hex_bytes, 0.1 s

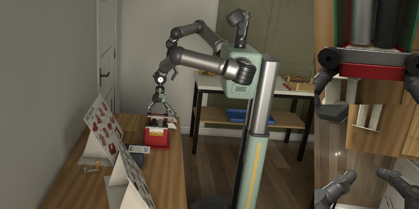R 115 601 2130, 0 100 -1, -98 0 -22, 30, tips 0 -24 145, 23 103 129, 0 23 146, -23 103 129. L 54 784 1903, 1 99 -12, -100 1 3, 86, tips 0 60 143, 23 -103 129, 0 -44 147, -23 -104 128. Base. Camera 909, 2 35 94, 100 -6 0

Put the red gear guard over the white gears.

800800800800800800C378008008008008008008008008008008008007F48038138008008006DF800800800800800800800800800800800800800800800
